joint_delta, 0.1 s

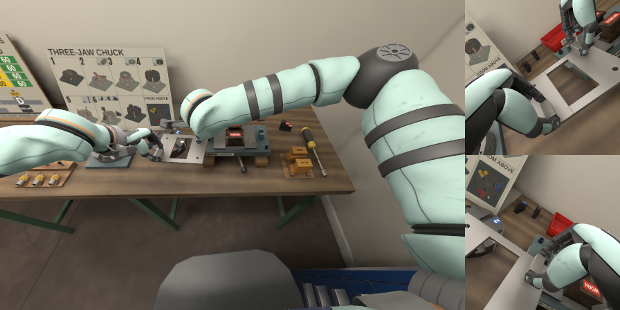R joints 107 34 -88 106 84 -89 144, 502 59 128, 4 25 -97, 99 -17 0, 13, tips 13 23 104, 14 58 105, 5 38 53. L joints 65 82 -52 135 82 -70 92, 444 175 129, -4 -26 -96, -99 17 0, 13, tips 13 -22 104, 12 -57 106, 5 -37 53. Torso joints 215. Base. Camera 157 -6 488, 59 -7 -80, -9 -100 2

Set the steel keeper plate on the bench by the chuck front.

R512426488471502470573487t502516496i501485496m500500500 L428590519517487603411487t501485495i502517495m500500500 B500500500
